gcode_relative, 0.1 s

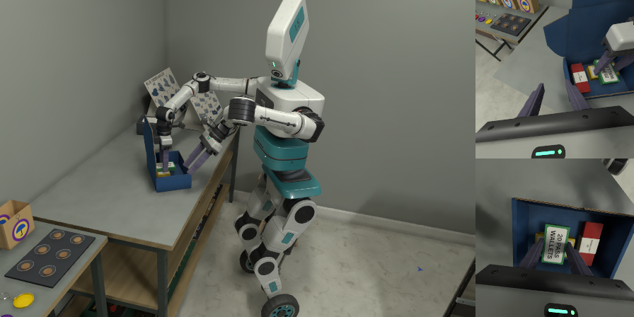R 547 -140 846, 1 0 -100, -9 100 0, 57. L 464 46 933, 64 5 -77, 9 -100 1, 55. Base. Camera 703 1317 1663, -30 -84 -46, -95 29 9

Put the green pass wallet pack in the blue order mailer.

T1 G91 G1 X0.0 Y0.0 Z0.0 A0.0 B0.0 C0.0 S71.9
T2 G91 G1 X11.0 Y5.0 Z7.4 A6.2 B5.2 C-3.2 S40.4
